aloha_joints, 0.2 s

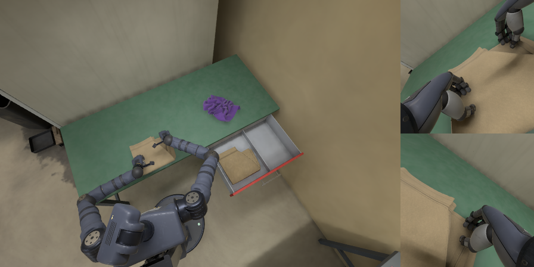R joints 52 38 -73 87 37 -51 53, 609 -157 840, -2 11 -99, 99 11 0, 21, tips 15 29 124, 21 65 125, 4 65 125, -12 65 122, -27 67 109. L joints 51 25 -86 105 13 -81 92, 493 26 842, 4 -9 -100, -99 -11 -4, 31, tips 15 -24 124, 21 -70 126, 4 -70 125, -12 -71 121, -28 -72 109. Torso joints 755. Base. Camera 47 -230 2183, 35 -15 -92, -36 -93 1
[0.890, 0.438, -1.507, 1.831, 0.235, -1.407, 1.610, 0.32, 0.015, -0.024, 0.124, 0.021, -0.070, 0.126, 0.004, -0.070, 0.125, -0.012, -0.071, 0.121, -0.028, -0.072, 0.109, 0.905, 0.662, -1.271, 1.510, 0.639, -0.884, 0.917, 0.22, 0.015, 0.029, 0.124, 0.021, 0.065, 0.125, 0.004, 0.065, 0.125, -0.012, 0.065, 0.122, -0.027, 0.067, 0.109, 0.755, 0.000, 0.000, 0.000]

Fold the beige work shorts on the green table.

[0.886, 0.436, -1.510, 1.823, 0.232, -1.400, 1.612, 0.36, 0.016, -0.021, 0.124, 0.021, -0.071, 0.125, 0.004, -0.073, 0.126, -0.012, -0.071, 0.122, -0.028, -0.071, 0.109, 0.902, 0.678, -1.268, 1.511, 0.651, -0.873, 0.904, 0.22, 0.015, 0.029, 0.124, 0.021, 0.065, 0.125, 0.004, 0.065, 0.125, -0.012, 0.066, 0.122, -0.027, 0.068, 0.109, 0.754, 0.000, 0.000, 0.000]
